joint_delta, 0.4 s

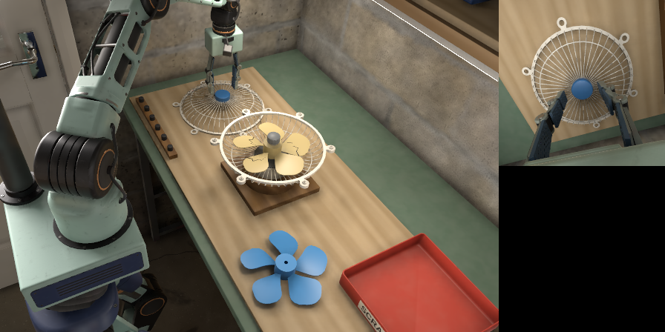R joints -52 59 -21 60 20 64 124, 515 433 106, 0 1 -100, -100 5 0, 66. Torso joints 394. Base. Camera 6 -619 913, 36 61 -70, 88 -47 5

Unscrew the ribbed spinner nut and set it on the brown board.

R492383445615509518639480 T499 B500500500
